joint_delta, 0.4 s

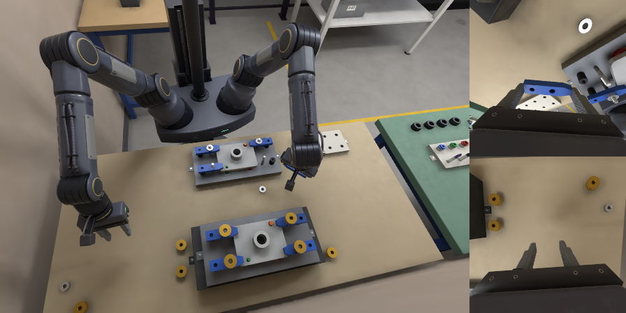R joints 14 25 -6 86 -16 49 -9, 535 -396 109, 27 -2 -96, -7 -100 0, 46. L joints -15 41 -7 77 -29 84 -33, 501 220 109, -23 30 -93, -79 -61 0, 94. Torso joints 513. Base. Camera 769 -155 833, -45 21 -87, 34 94 6

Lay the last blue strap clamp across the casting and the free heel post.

R608583515323560537381500 L470480484522577536671490 B500500500
